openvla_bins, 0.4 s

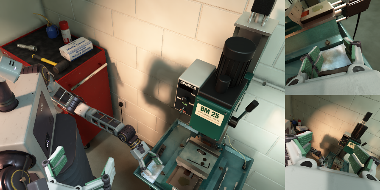R -127 147 530, 27 -56 78, 96 15 -23, 112. L 58 385 1227, 62 79 2, -66 53 -53, 72. Camera 1992, 1 -70 -71

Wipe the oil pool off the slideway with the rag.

128 128 128 128 128 128 255 130 131 130 128 128 128 163
